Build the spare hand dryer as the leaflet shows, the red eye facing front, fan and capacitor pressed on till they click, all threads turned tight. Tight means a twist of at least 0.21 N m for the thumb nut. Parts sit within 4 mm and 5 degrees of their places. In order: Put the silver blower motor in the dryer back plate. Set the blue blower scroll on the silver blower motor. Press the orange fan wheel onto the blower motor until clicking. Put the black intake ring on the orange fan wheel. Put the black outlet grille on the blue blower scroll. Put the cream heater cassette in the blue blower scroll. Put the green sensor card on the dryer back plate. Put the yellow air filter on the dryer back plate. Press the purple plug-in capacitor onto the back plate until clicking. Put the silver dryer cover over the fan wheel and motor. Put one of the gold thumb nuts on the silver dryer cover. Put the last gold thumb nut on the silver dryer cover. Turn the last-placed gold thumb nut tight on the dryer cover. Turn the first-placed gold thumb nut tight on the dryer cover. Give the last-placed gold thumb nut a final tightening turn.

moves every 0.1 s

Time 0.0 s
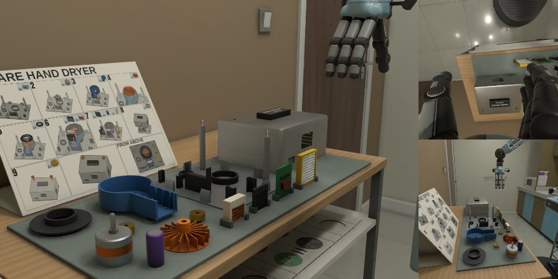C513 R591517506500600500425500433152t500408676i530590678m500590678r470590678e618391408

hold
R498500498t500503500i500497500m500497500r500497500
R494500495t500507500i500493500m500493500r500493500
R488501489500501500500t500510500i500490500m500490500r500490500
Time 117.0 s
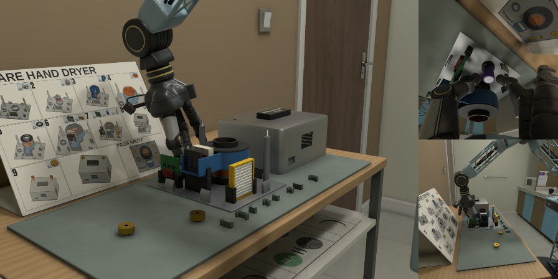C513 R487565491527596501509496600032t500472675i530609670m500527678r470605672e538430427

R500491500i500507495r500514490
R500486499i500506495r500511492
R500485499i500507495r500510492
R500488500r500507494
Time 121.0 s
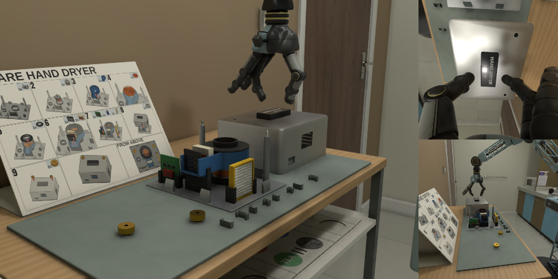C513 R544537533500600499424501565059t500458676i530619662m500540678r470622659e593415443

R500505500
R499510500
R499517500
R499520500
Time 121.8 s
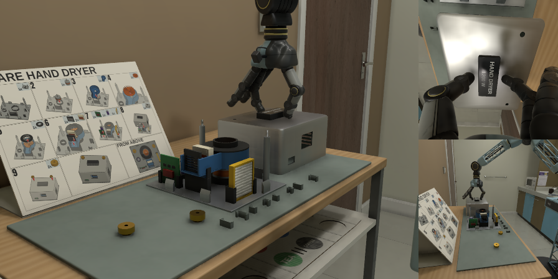C513 R543546533500600499424500565059t500458676i530619662m500540678r470622659e592418447

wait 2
Rt500504500m500497501r500502498
Rt500505500m500496500
Rt500505500m500495500
Rt500505500m500495500r500503497
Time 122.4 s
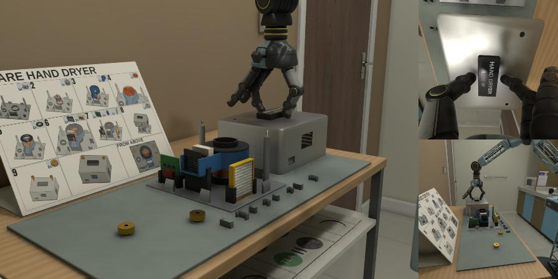C513 R543546533500600500424500565053t500461676i530619662m500537678r470621660e592418446

Rt500505500m500495500
Rt500505500m500495500
Rt500505500m500495500
Rt500505500m500495500
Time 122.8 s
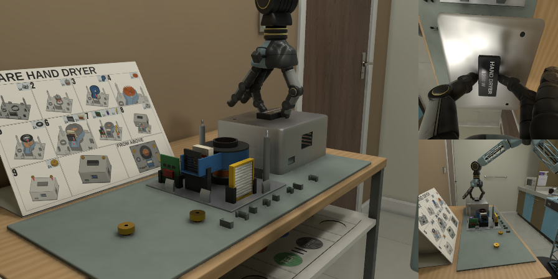C513 R543546533500600499424501565043t500466676i530619662m500532678r470621660e592418446

Rt500505500m500500501
Rt500507498i500505495m500490497r500503497
Rt500522492i500502498m500467487r500500499
Rt500535484i500499501m500449473r500497503
R500499500t500539482i500495504m500445468r500494505
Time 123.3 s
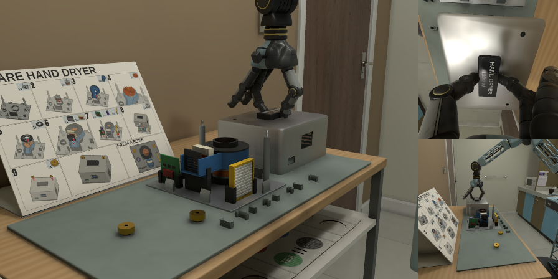C513 R543546533501600499424501565037t500469675i530617664m500529677r470617664e592418447

R500494500i500494504m500444468r500494505
R498486498501502501500i500494504r500493505
R496475494501505500500i500494504r500495504
R492464488500509500500i500492505r500496503
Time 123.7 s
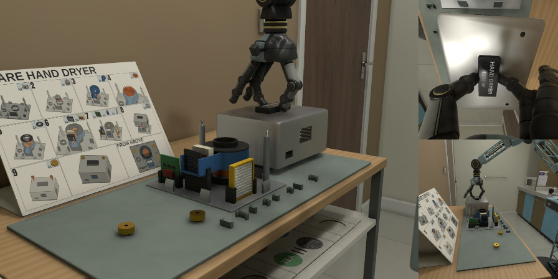C513 R542540532500600500428500569037t500469675i530609669m500529677r470611669e592416444

R489454484500512500500
R488452481500515500500
R487454479500517500500i500496502
R485461478500517500500
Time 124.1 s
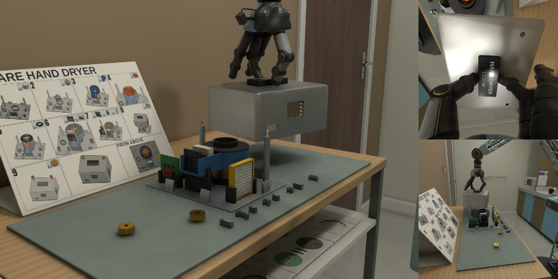C513 R536522524500600500445500584037t500469675i530602673m500529677r470608670e590407433

R484467478500518500500i500497502
R484473477499518500500i500497501
R484478477499518500500
R485484477500518500500
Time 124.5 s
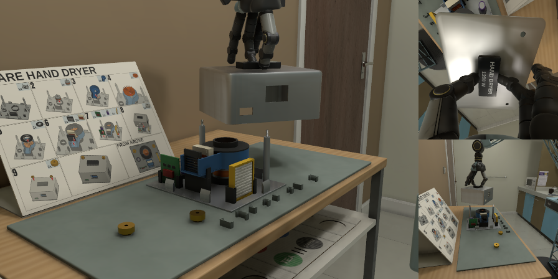C513 R529512514500600500470500595037t500469675i530598675m500529677r470608670e587401423

R485488477500518500500i500497501
R484492477500517500500
R485496478499517500500
R485497477499518500500
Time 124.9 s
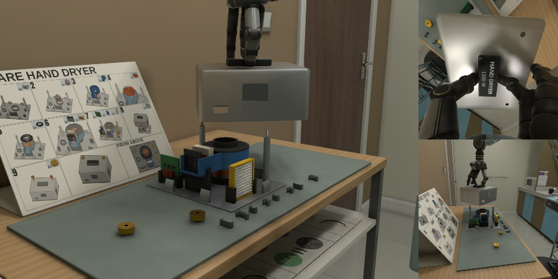C513 R523510505500600499496501600037t500469675i530596676m500529677r470608670e583398416

R485497477500518500500e496495488
R485497477500518500500
R485497477500518500500
R484497477500517500500
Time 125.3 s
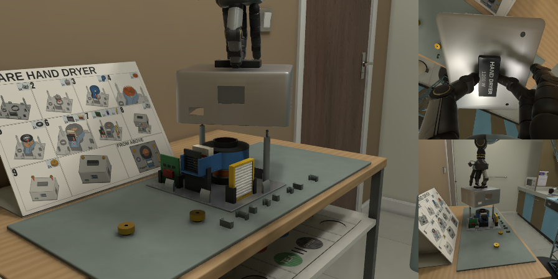C513 R517511496500600500520500598037t500469675i530596676m500529677r470608670e581396411

R484497477500517500500
R485497477500518500500
R485498477500518500500
R485497477500517500500
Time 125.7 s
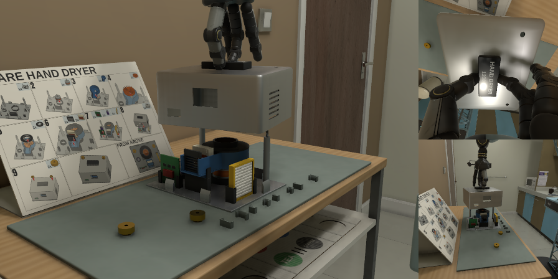C513 R509511485500600500549500587037t500469675i530596676m500529677r470608670e578394405

R486497478499517500500
R489497483499514500500
R492497489500509500500
R495497493500504500500
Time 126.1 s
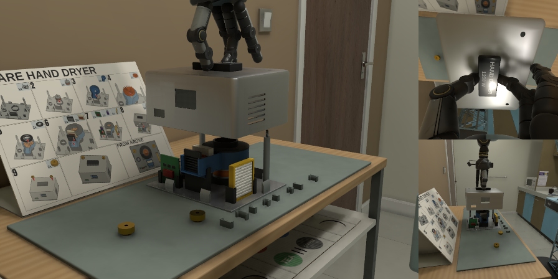C513 R505511479500600500563500578037t500469675i530596676m500529677r470608670e576393402

R498497496500502500500
hold
hold
hold
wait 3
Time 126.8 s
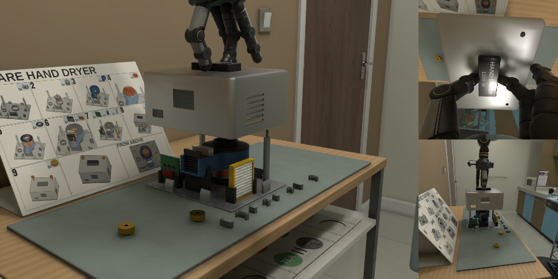C513 R504511478500600500564500576037t500469675i530596676m500529677r470608670e576393401

R500501499
R500507499
R500517500
R500525500500501500500
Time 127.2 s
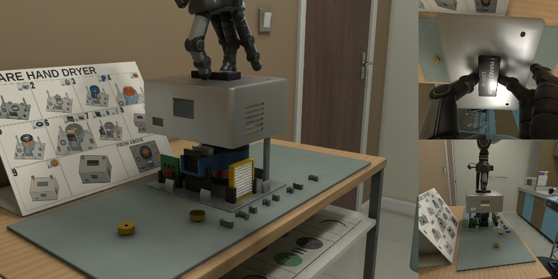C513 R504517478501600499565500576037t500469675i530596676m500529677r470608670e575394403

R500533500
R500538499
R501537499
R501531499
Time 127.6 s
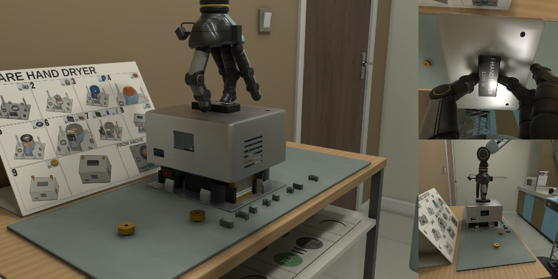C513 R504532478501600499565500576037t500469675i530596676m500529677r470608670e570398408

R501522499
R500514499
R500509500
R500507499
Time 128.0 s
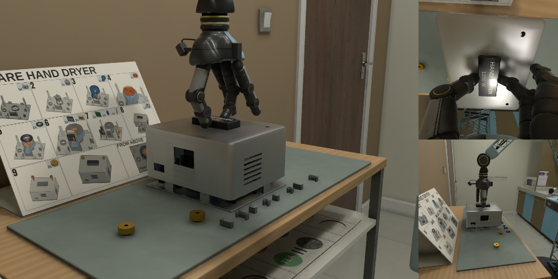C513 R504541478501600499565500576037t500469675i530596676m500529677r470608670e567400411

R500508499
R500508500
R501506500
R501503500e501502505
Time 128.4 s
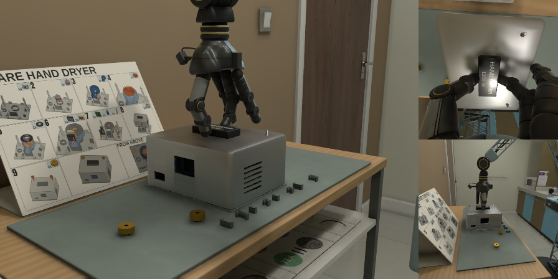C513 R504545478501600499565500576037t500469675i530596676m500529677r470608670e565402413

hold
hold
R500502500t500530488i500499501m500456479
Rt500510497i500499500m500483495
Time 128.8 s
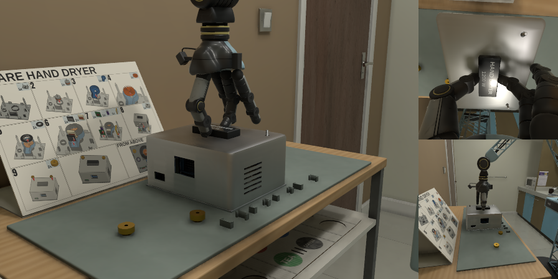C513 R504545478500600500565500576037t500469675i530596676m500529677r470608670e566402414

Rt500499500i500500499m500499500
Ri500501500m500500501
Rt500499500i500501500m500501500
hold
Rt500498500m500502500
Rt500494500i500509495m500505500r500505496
Rt500492501i500517490m500507501r500511492
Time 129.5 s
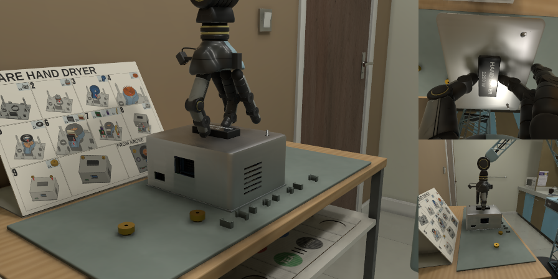C513 R504545478500600500565500576046t500465675i530600674m500533677r470609670e566402414

Rt500492501i500517490m500507501
Rt500493501i500516490m500507501r500508494
R501502499i500512491r500505496
Ri500509493m500505501r500505496
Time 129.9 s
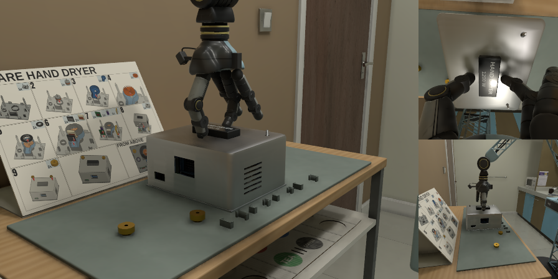C513 R504545478500600500565500576056t500459676i530620661m500538677r470618663e566402414

Rt500499500i500505496m500501501r500507494
R501502500t500509498i500503498m500488498r500503497
Rt500518496i500497502m500475494r500498502
Rt500524494i500493506m500466489r500493506
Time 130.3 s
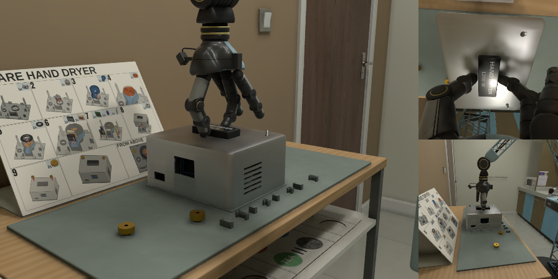C513 R504545478500600500565500576039t500467674i530620661m500529676r470621661e566402414

R500500500t500514497i500492506m500479494r500492506
R500496500t500509499i500492506m500487497r500492506
R500491499t500505500i500492506m500492499r500492506
R498483496t500503500i500492505m500495499r500492505
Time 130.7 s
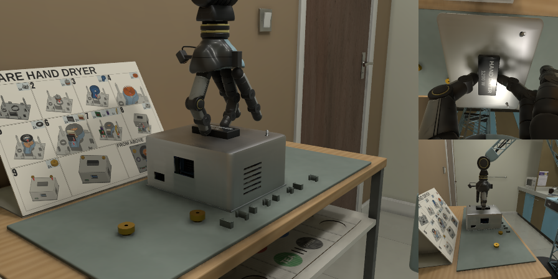C513 R504543478500600499565500576038t500468675i530611668m500529677r470611668e566402413

R494477490t500502500m500496499r500494504
R488485480500499500500t500495501i500499500m500505501r500499500
R482495473500498500500i500518486m500508502r500517487
R480500469t500492501m500511502
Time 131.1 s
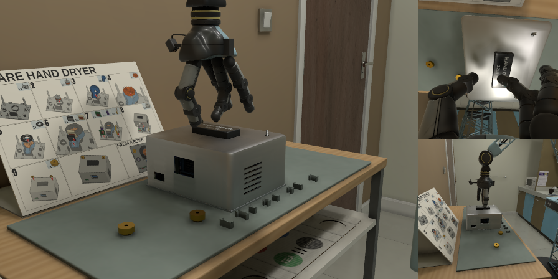C513 R499538471500600500564500577040t500466675i530611668m500530677r470611668e567399407

R486501478i500514489r500513489
Rr500506495
Rm500502500
R501500501
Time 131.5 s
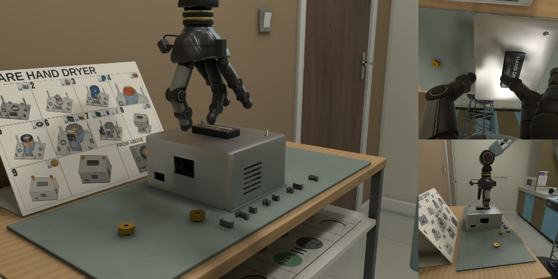C513 R496538465500600500564500577053t500461676i530624657m500537678r470625656e565398405

hold
R500499500
R500495500
R499492498
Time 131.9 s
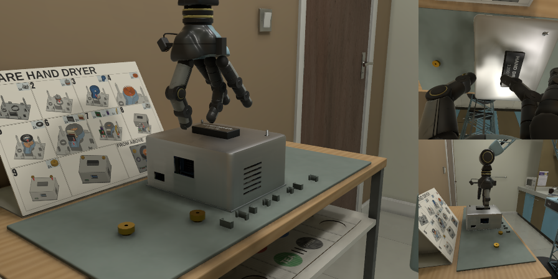C513 R496537465500600500564500577053t500461676i530624657m500537678r470625657e566398405

R494494491
R489499482500499500500
R482506471
R477511463500498500500
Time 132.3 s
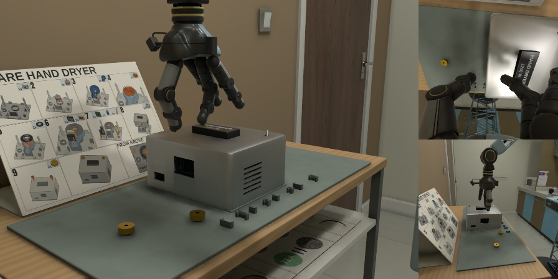C513 R490538456500600500563500578053t500461676i530624657m500537678r470625657e564397402

R474513460500498500500
R474514459500498500500
R475514459500498500500
R475516459500498500500
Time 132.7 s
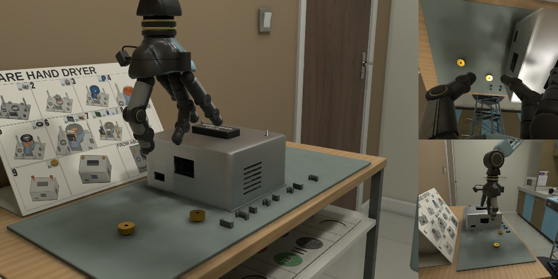C513 R479544439501600500561500580053t500461676i530624657m500537678r470625657e557399397

R475519460
R477523463500499500500
R481530469500498501500
R485534476e477515503
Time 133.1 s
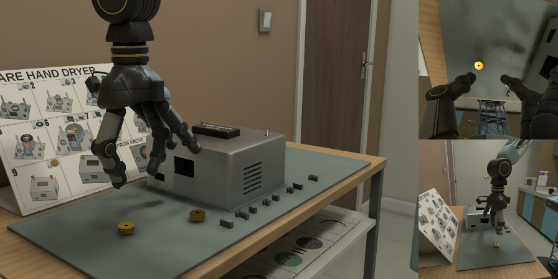C513 R469555424501600500559499581053t500461676i530624657m500537678r470625657e547403394

R489532483
R492524488
R495515492
R498508495
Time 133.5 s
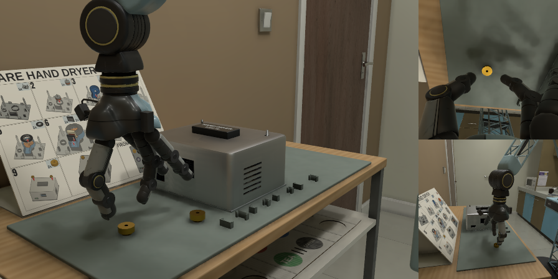C513 R466564419500600500559500581053t500461676i530624657m500537678r470625657e540408395

R499504498500499500500
hold
hold
hold
hold
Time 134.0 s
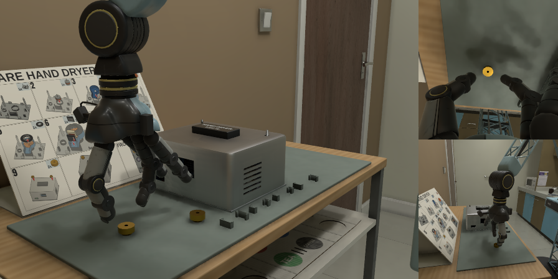C513 R466565419501600500558500582053t500461676i530624657m500537678r470625657e539409395

R500503500t500501500m500499500
R500506500t500504500m500495500
R500511499t500505500
R500515499t500505500m500495500
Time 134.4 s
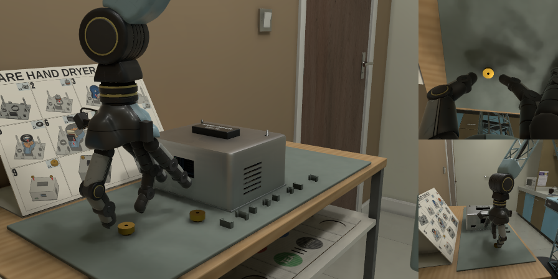C513 R466568418501600500558500582046t500464676i530624657m500533678r470625657e538410395

R500516500t500510498i500498502m500485496r500498502
R500514500t500501500i500501500m500499500r500499500
R501510500t500500501m500502500
R501507500t500498501r500502498
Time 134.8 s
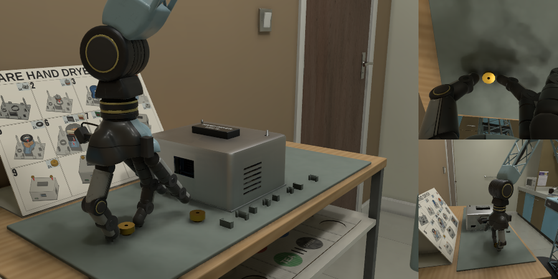C513 R466574418501600500558500582037t500468676i530625657m500529677r470621660e534413396

Rr500503497
Rt500499500r500503497
R500502501500501500500r500505496
Rr500505496
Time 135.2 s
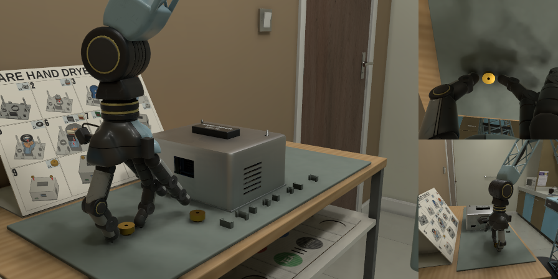C513 R466574418500600500558500581040t500468676i530624658m500531678r470621660e534414397

R500501501500500500500t500501500i500501499m500499500
Rt500505500m500496500
hold
Rm500496500
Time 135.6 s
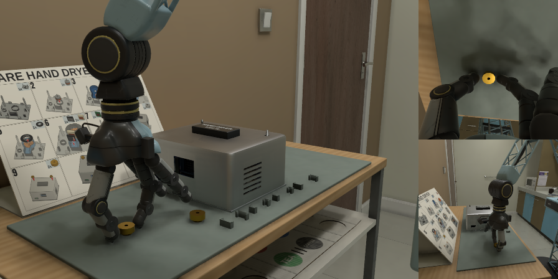C513 R466574418500600499558501581036t500469676i530623658m500528678r470625657e534414397

Rt500505500m500496501
Rt500506500m500496501
Rm500496500
R500502500t500506500m500495500
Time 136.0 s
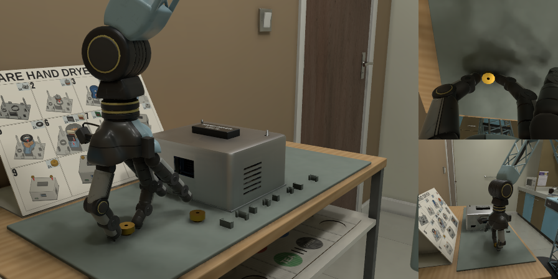C513 R466574419500600499558501581030t500472676i530623658m500525678r470625657e534414397

Rt500506500m500494500
Rt500506500m500500499
Rt500502499m500498499
Rt500507497i500500499m500491497r500498502
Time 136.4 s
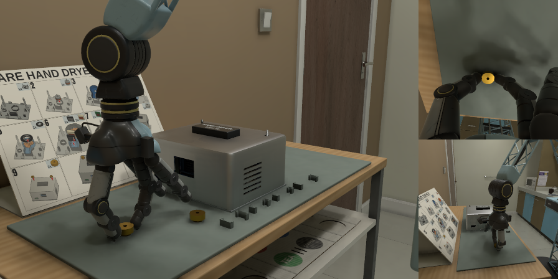C513 R466574418500600499558501581026t500473677i530623658m500523678r470625657e535413397

Rt500511496i500496503m500483495r500494505
Rt500516494i500493506m500479492r500493506
R501501501i500493505r500493506
R501497501t500515495i500494504m500482493r500492506
